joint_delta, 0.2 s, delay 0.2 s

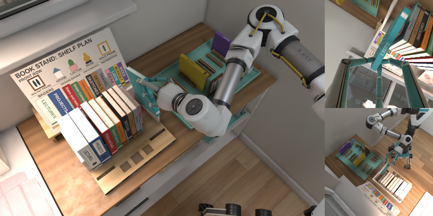R joints 97 60 -111 133 24 -105 24, 608 -365 347, 68 -57 -46, 65 76 0, 9, tips 0 -20 198, 5 4 196, -4 5 196. Torso joints 396. Base. Camera 456 120 1007, 9 -51 -85, -99 -17 0

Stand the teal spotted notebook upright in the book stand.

R454499473484443522531524t500539483i487472488m510472489 T508 B500500500
